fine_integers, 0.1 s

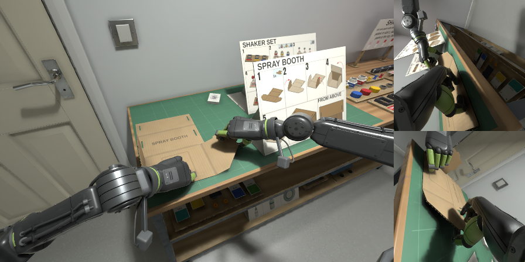R 472 -241 27, 46 17 -87, 39 84 37, 18, tips 17 24 107, 17 70 107, 6 44 74, -10 40 66, -22 39 60. L 398 -45 1, 59 -1 -81, -2 100 -3, 14, tips 15 -26 105, 18 -67 105, 7 -44 73, -9 -41 65, -21 -39 58. Base. Head -16 41. Camera 101 -25 441, 73 -21 -66, -28 -96 0
47169,-24069,2682,6716,26084,3956,1824,1702,2376,10685,1683,7044,10743,622,4356,7435,-984,4030,6590,-2154,3907,5961,39813,-4468,53,-410,25151,-220,1421,1461,-2609,10472,1760,-6684,10507,655,-4374,7306,-948,-4070,6465,-2116,-3915,5838,0,0,0,-2825,7144

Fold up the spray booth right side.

47277,-22423,5258,6008,26401,3585,1829,1744,2419,10677,1655,7050,10745,624,4364,7400,-989,4055,6580,-2134,3908,5968,39814,-4385,-852,-381,25225,-115,1715,1685,-2465,10642,1650,-6953,10728,655,-4377,7320,-950,-4077,6413,-2094,-3916,5842,2,0,1,-2811,7144
